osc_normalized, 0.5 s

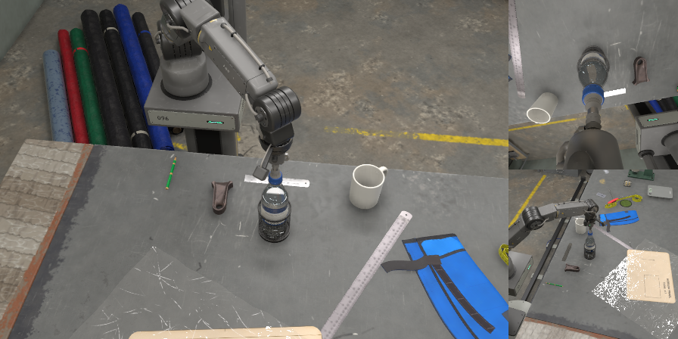R 539 326 221, 0 0 -100, 0 -100 0, 0. Base. Camera 1271 387 1104, -64 -9 -76, -13 99 -2

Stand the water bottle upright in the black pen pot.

[-0.001, -0.002, -0.003, 0.000, 0.000, 0.000, -1.00, 0.000, 0.000, 0.000]
